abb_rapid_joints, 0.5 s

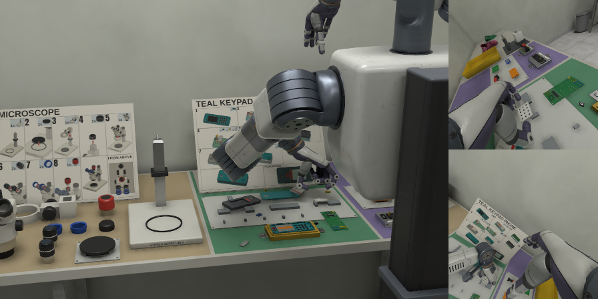R joints 116 15 -84 92 -101 93 -104, 543 29 1251, 0 0 -100, 100 0 0, 96, tips 15 -12 123, 21 106 124, 4 106 125, -13 107 122, -28 104 102. L joints 50 14 -54 63 84 -81 -58, 529 8 825, -23 1 -97, 10 99 -2, 31, tips 15 -15 107, 16 -79 107, 7 -44 74, -9 -40 66, -21 -39 59. Torso joints 731. Base. Camera -1024 553 1530, 93 -16 -33, -17 -99 -1
T_ROB_R: MoveAbsJ [115.5,14.6,-84.1,91.6,-101.1,93.3,-103.9], vmax, fine, tool0;
T_ROB_R: g_MoveTo 96.0;
T_ROB_R: Set_thumb [14.9,-12.0,123.1];
T_ROB_R: Set_index [21.1,105.6,124.2];
T_ROB_R: Set_middle [3.9,106.3,125.3];
T_ROB_R: Set_ring [-12.5,106.7,121.6];
T_ROB_R: Set_little [-28.1,104.4,102.2];
T_ROB_L: MoveAbsJ [49.5,13.5,-54.0,62.9,83.7,-80.8,-58.2], vmax, fine, tool0;
T_ROB_L: g_MoveTo 31.0;
T_ROB_L: Set_thumb [15.4,-15.3,107.3];
T_ROB_L: Set_index [15.8,-78.7,107.5];
T_ROB_L: Set_middle [6.7,-43.9,73.8];
T_ROB_L: Set_ring [-9.5,-40.2,66.0];
T_ROB_L: Set_little [-21.0,-39.2,59.2];
Set_torso [731.0];
Set_base [0.0,0.0,0.0];

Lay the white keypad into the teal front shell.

T_ROB_R: MoveAbsJ [115.5,14.6,-84.1,91.6,-101.1,93.2,-103.9], vmax, fine, tool0;
T_ROB_L: MoveAbsJ [52.5,7.7,-54.1,50.9,84.6,-81.9,-63.2], vmax, fine, tool0;
T_ROB_L: g_MoveTo 30.9;
T_ROB_L: Set_thumb [15.1,-16.0,107.6];
T_ROB_L: Set_index [15.6,-78.8,107.5];
T_ROB_L: Set_middle [6.7,-43.9,73.3];
T_ROB_L: Set_little [-20.8,-39.1,59.2];
Set_base [0.0,-0.2,0.0];
